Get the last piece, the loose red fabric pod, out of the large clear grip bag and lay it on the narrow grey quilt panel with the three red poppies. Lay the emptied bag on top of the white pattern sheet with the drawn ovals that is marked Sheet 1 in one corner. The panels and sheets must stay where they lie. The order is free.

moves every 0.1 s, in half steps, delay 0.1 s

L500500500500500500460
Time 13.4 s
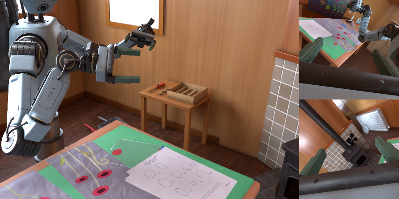C525 R496573485600507504501544410110e402630464 L490588605481507402404476516110e437621674

L499504493502500499460
L496510483504498499460
L492522465509496498460
L487536446515496496460
L485546430519494495473
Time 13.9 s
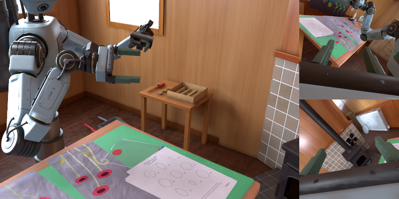C525 R496573485600507504501544410110e402630464 L489591600483512402404476513058e436622674

L484552420522492495500
L482554414523492494500
L482554414525494493500
L481554415523494494500
L481554415523492494500
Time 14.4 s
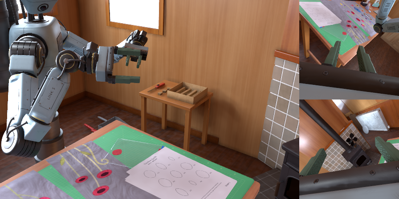C525 R496573485600507504501544410110e402630464 L484606577490533406402480503038e437624669

L482554417523492494500e513504459
L483554416523492494500e515502452
L483554416523492494500e515498449
L482554417523492494500e517494445
L482554417523492494500e515494439
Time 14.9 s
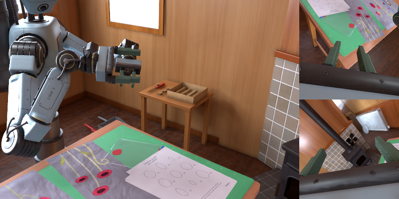C525 R496573485600507504501544410110e402630464 L479621554499553415401486492038e440625657

L482554417525492493500e514492432
L482552417525492493500
L480552418523492494500
L482550424522492495500
L485546430520494496500
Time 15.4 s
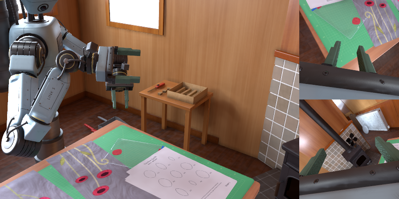C525 R496573485600507504501544410110e402630464 L474635531509571430402495483038e444622638

L489534445516496495500
L491522463510496497500
L495512484506498498500
L498504494
L499500498500500500500
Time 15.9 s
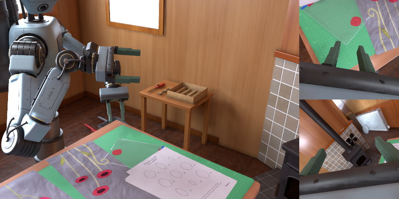C525 R496573485600507504501544410110e402630464 L471642521513578439402501479038e444619624

L500500500
hold
L500500500e505492503
Le517474512
Le527460514
Le528456516
